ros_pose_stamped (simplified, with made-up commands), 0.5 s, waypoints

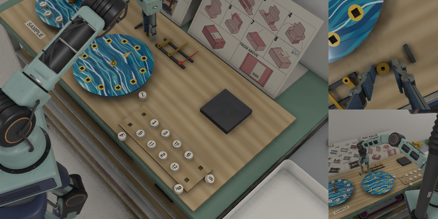R 532 438 34, -1 0 -100, -12 99 0, 36. Base. Camera 187 -651 1192, 20 53 -83, 94 -35 0
pose: {position: {x: 0.5316, y: 0.4379, z: 0.0343}, orientation: {x: 0.062, y: -0.998, z: -0.001, w: 0.003}}
gripper: {position: 0.0363}
base: {forward: 0.0000, left: 0.0000, turn_left: 0.000}

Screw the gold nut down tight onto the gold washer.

pose: {position: {x: 0.5316, y: 0.4378, z: 0.0340}, orientation: {x: 0.062, y: -0.998, z: -0.001, w: 0.003}}
gripper: {position: 0.0203}
base: {forward: 0.0001, left: 0.0001, turn_left: 0.000}
